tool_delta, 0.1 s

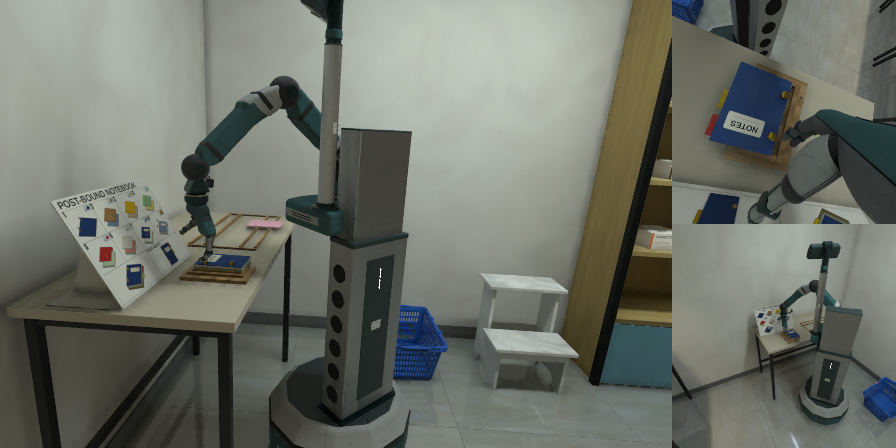R -407 377 1144, -53 80 28, 71 60 -37, 94, tips 16 -8 124, 21 101 126, 4 101 125. Base. Camera 477, 1 25 97, 100 -6 0

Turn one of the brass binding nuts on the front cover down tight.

R484507493500463451501t500500500i500500500m500500500 B500500500
